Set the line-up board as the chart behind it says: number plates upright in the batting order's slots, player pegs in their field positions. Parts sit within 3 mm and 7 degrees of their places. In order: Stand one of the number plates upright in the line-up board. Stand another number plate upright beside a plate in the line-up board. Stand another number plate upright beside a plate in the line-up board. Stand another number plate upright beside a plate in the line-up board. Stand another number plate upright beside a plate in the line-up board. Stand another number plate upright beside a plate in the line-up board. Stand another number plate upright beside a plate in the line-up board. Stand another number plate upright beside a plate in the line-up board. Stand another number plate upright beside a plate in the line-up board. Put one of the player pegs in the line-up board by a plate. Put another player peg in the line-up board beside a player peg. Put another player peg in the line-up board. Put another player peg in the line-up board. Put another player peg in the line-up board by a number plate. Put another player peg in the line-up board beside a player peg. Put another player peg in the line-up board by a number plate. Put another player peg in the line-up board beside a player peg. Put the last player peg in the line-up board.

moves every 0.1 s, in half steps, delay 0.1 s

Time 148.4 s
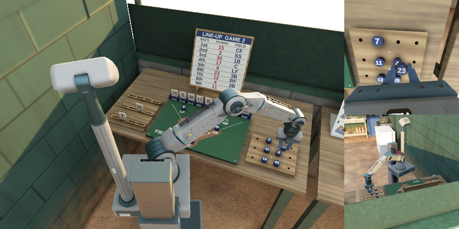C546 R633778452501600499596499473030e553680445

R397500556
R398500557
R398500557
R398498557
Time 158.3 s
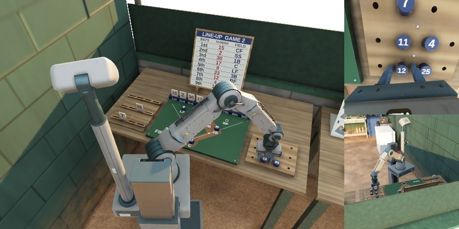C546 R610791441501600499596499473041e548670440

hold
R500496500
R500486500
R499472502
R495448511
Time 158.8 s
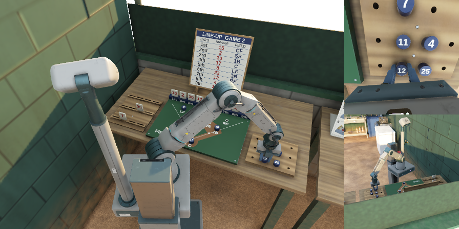C546 R610790441501600499596499473030e547669440

R486434524
R473444554
R459470581499500502500
R451490600
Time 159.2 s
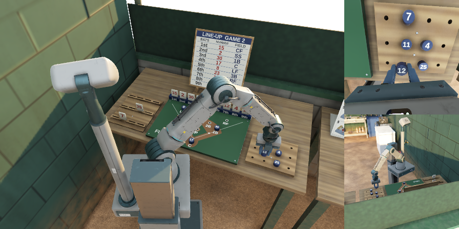C546 R608779446501600500596499473030e541662442

R450496602
R449500600
R449500600
R450500602
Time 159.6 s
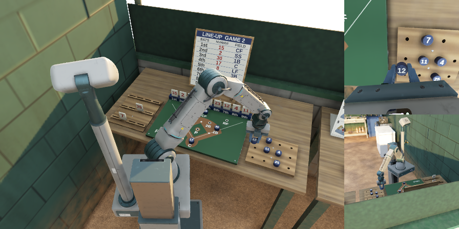C546 R600778464500600499596499473030e533661451

R450498602
R450500602
R450500602502500501500e465508551
R451500600
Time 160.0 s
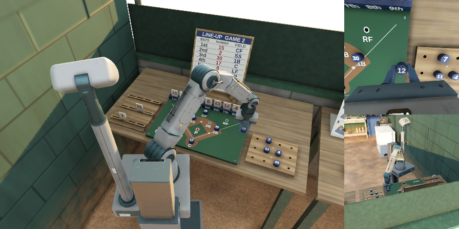C546 R588778487501600499596499473030e527661461

R451500600
R452502598
R453508594
R464524575
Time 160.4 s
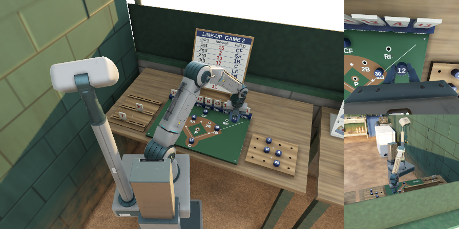C546 R579778507500600500596500473030e520664470

R475536551
R489536524
R496526509
R500514500
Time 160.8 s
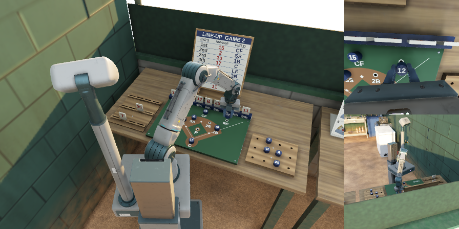C546 R573784519500600499596500473030e518669477

hold
hold
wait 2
R500502500
R498508499
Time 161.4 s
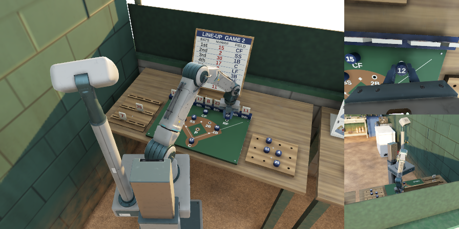C546 R573786519500600500596500473030e519670478

R498512499498500499500
R500512500
R500512500
R500512500
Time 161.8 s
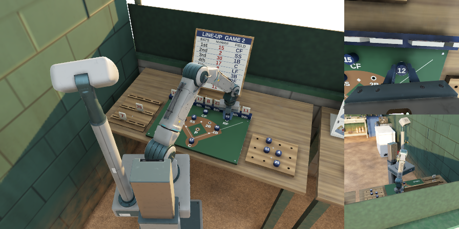C546 R573788518501600499596499473030e519671478

R500512500
R500510500
R500512500
R501512498
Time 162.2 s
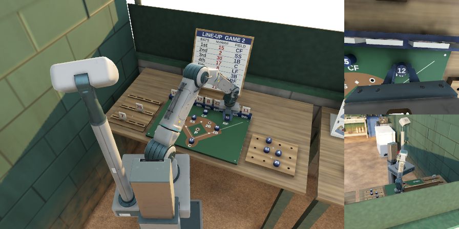C546 R573790519501600499596499473030e520672479

R500510500
R500506500
hold
hold
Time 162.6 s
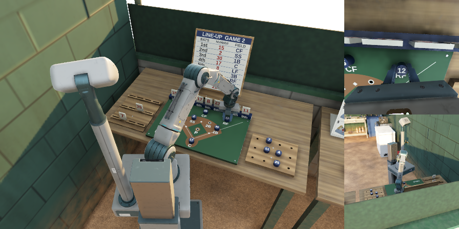C546 R573792518501600499596499473030e520673480

R500500500
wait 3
R500500500500500500522
hold
hold
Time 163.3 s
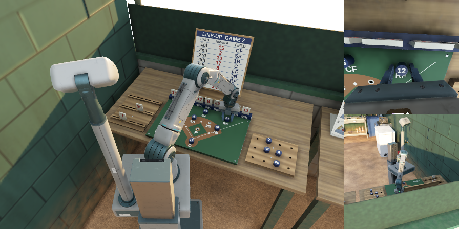C546 R573792518501600499596499473052e520673480

hold
R500498500
R500486500
R503470495
R516450480
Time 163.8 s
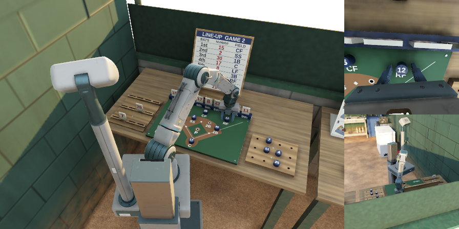C546 R573790519501600499596499473052e520673479

R533444459
R556460436
R571484420
R581500410500500500500
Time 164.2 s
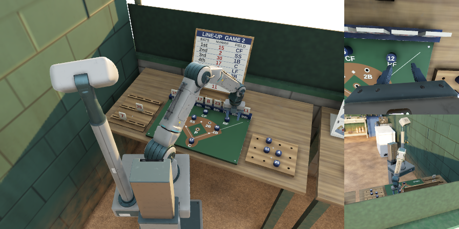C546 R579781511501600499596499473052e521667473

R582502408
R581502410
R581502410
R581502410
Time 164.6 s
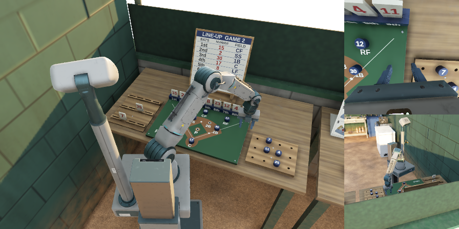C546 R597781491501600499596499473052e531668465

R580500407
R579500409
R581502410
R581502410
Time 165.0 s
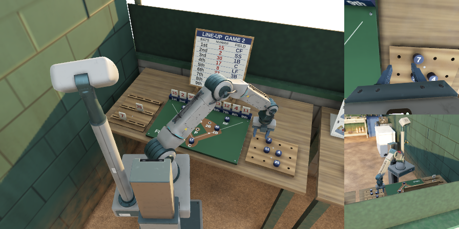C546 R613782472500600499596499473052e542671456

R577502412
R567502422
R554506438
R538510458
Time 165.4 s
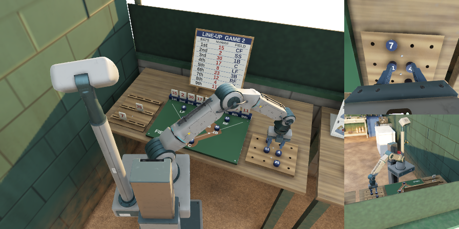C546 R628782456500600499596500473052e551677446

R521512476
hold
hold
hold
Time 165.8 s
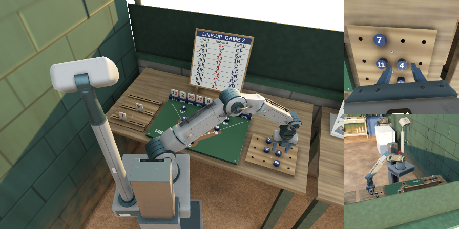C546 R632784451500600499596499473052e555681443

R500500500
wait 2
R500500500
R500506500
R501514498500500500497
R501524498
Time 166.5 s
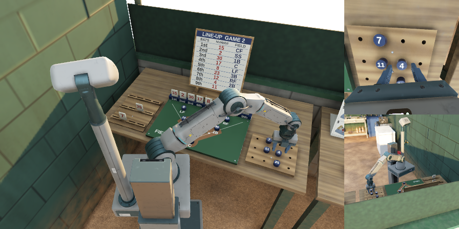C546 R632784451501600499596499473052e555682443

R501530498
R500528500
R502518501
hold
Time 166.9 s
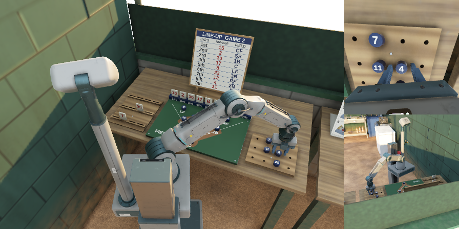C546 R632790451500600499596499473049e557685443

R500502500
hold
R498500499500500500460
R498500499500500500460
R500500500500500500460
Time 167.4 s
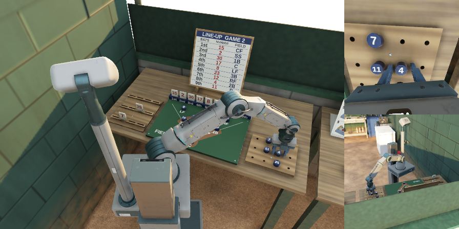C546 R632791451501600499596499473044e557685443

R500500500500500500490
R500492500500500500490
R500478500500500500490
R493456507
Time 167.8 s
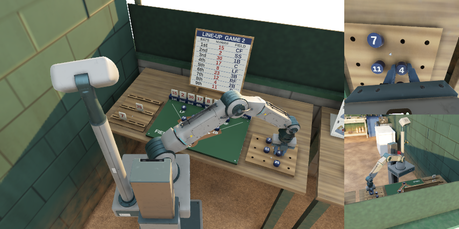C546 R632791451500600499596499473030e557685443

R479434517
R453436533
R426460551e443438534
R409486566
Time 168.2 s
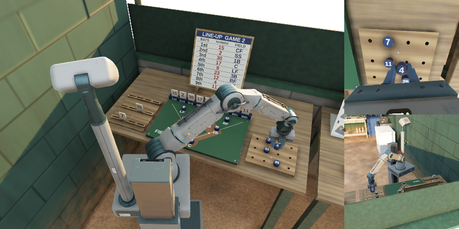C546 R626779455501600499596499473030e551676444

R403496572
R401500571
R401500571
R402500573
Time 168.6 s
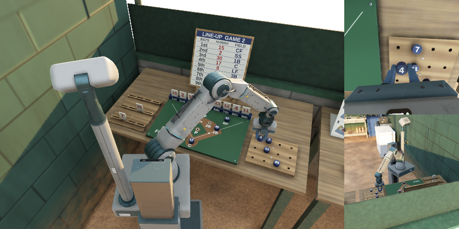C546 R609778468501600499596499473030e539666452

R403500572
R401500571
R401500571
R401500571
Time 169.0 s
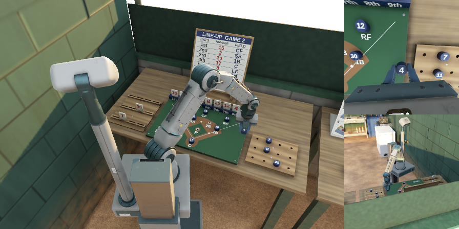C546 R589778482501600499596499473030e528660459

R404500570
R404500570
R403500572
R401500571
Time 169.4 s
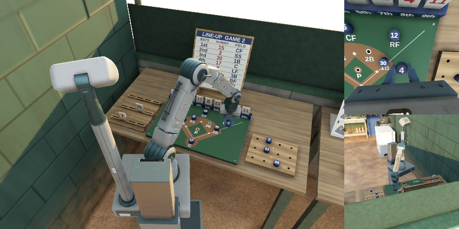C546 R568778498501600499596499473030e516656464

R404500570
R415512561
R433530549
R458540530
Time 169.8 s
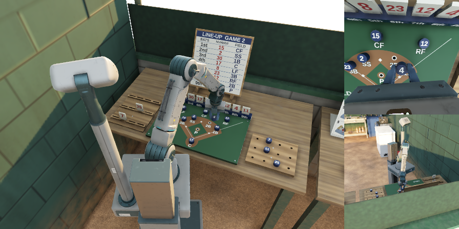C546 R549780511501600499596499473030e506655470

R481534514
R496522502
R502510501
hold
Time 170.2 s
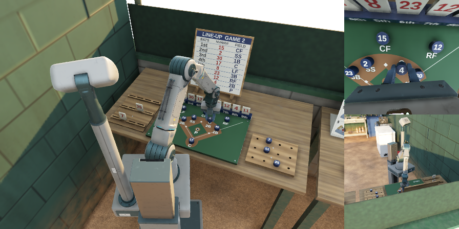C546 R545785514501600499596499473030e505659474

R500500500
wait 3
R500502500
R499506502
R499508502
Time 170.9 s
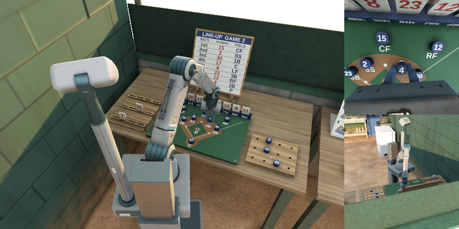C546 R546786514501600499596499473030e505659475

R501510503
R502512501502498501500e500508507
R500512500e500508507
R500512500500500500500e503506507
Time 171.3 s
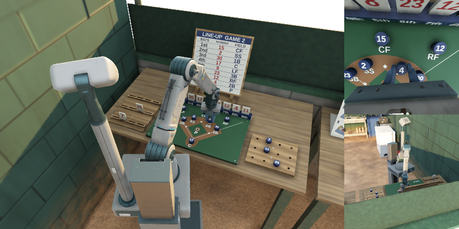C546 R546788515501600500596499473030e505660476

R500512500e504506505
R500512500
R500512500
hold
